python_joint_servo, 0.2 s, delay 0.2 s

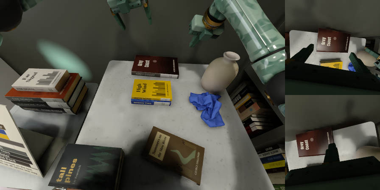R joints 96 13 -47 56 86 -108 61, 761 -137 919, 41 17 -90, 9 -99 -14, 0. L joints 127 16 -103 49 138 -84 54, 745 117 994, 33 -28 -90, -8 -96 27, 110. Torso joints 166. Base. Head 9 52. Camera 224 11 1190, 61 9 -78, 15 -99 0
right.servo_j([1.676, 0.222, -0.821, 0.980, 1.504, -1.887, 1.070])
right.gripper.move(0.000)
left.servo_j([2.218, 0.284, -1.804, 0.856, 2.403, -1.473, 0.941])
left.gripper.move(0.110)
torso.move(0.166)
base.move(0.000, 0.000, 0.000)
head.move(0.150, 0.900)

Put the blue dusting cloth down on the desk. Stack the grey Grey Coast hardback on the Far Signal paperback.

right.servo_j([1.602, 0.184, -0.840, 0.880, 1.326, -1.614, 0.898])
left.servo_j([2.063, 0.225, -1.864, 0.763, 2.329, -1.263, 0.798])
